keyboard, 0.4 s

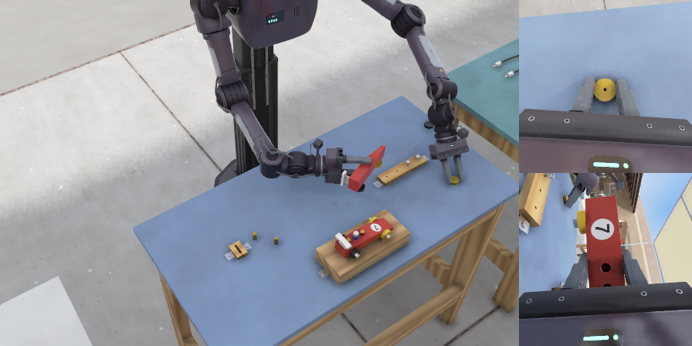R 286 1266 1201, 100 0 -6, 0 -100 0, 44. L 586 1378 1251, 22 75 -63, -94 0 -33, 29. Base. Camera 1396, -2 73 68, 100 3 0

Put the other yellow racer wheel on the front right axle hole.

R> x10 L> a2 r11 x5
